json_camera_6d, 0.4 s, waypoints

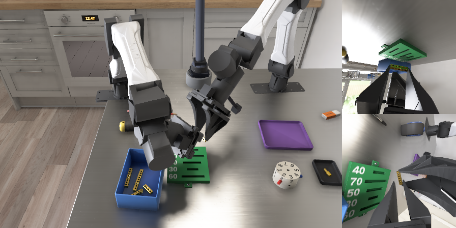R 53 54 752, 72 24 65, 44 -89 -16, 18. L 91 54 772, -55 83 6, 54 42 -73, 39. Camera 595, -1 -78 -62
{"right": {"position": [0.053, 0.054, 0.752], "rotation": [-0.534, -0.398, 0.746, 0.436, -0.886, -0.160], "gripper": 0.018}, "left": {"position": [0.091, 0.054, 0.772], "rotation": [0.629, 0.370, 0.683, 0.544, 0.418, -0.727], "gripper": 0.039}}

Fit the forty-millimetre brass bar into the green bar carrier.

{"right": {"position": [-0.040, 0.038, 0.726], "rotation": [-0.511, -0.292, 0.808, 0.487, -0.873, -0.008], "gripper": 0.018}, "left": {"position": [0.079, 0.062, 0.775], "rotation": [0.498, 0.069, 0.865, 0.769, 0.427, -0.476], "gripper": 0.029}}
